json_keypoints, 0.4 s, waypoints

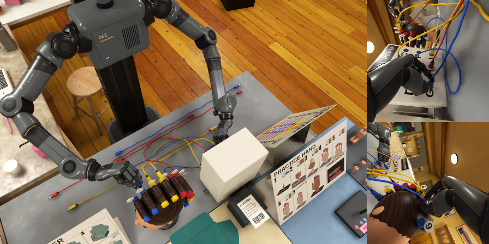R 663 -240 286, 74 33 -59, 10 81 58, 0, tips 17 35 123, 24 58 125, 6 45 64, -14 43 56. L 660 193 65, 74 -7 -67, -21 92 -33, 0, tips 17 -36 123, 24 -58 125, 6 -45 63, -14 -43 56. Camera 1031 -274 1196, -45 29 -84, 56 83 -1
{"right": {"points": [573.8, -278.8, 356.3, 661.8, -247.8, 280.2, 663.9, -231.6, 291.8], "thumb": [17.2, 35.4, 123.2], "index": [24.5, 58.1, 124.9], "middle": [5.6, 45.1, 63.6], "ring": [-13.6, 42.7, 56.0]}, "left": {"points": [572.1, 201.5, 145.9, 658.4, 201.7, 61.9, 662.6, 183.4, 68.5], "thumb": [16.8, -35.8, 122.7], "index": [24.4, -57.6, 124.6], "middle": [5.6, -45.0, 63.3], "ring": [-13.6, -42.9, 56.3]}}

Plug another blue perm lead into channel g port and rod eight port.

{"right": {"points": [576.9, -279.1, 355.2, 664.9, -248.7, 278.9, 667.1, -232.2, 290.7], "thumb": [20.8, 57.6, 114.1], "index": [22.5, 35.9, 114.8], "middle": [5.6, 45.1, 63.5], "ring": [-13.5, 42.8, 55.9]}, "left": {"points": [573.1, 201.6, 145.0, 659.1, 201.9, 60.8, 663.4, 183.6, 67.4], "thumb": [23.5, -57.6, 113.7], "index": [22.4, -35.4, 113.7], "middle": [5.6, -45.0, 63.2], "ring": [-13.5, -43.0, 56.2]}}
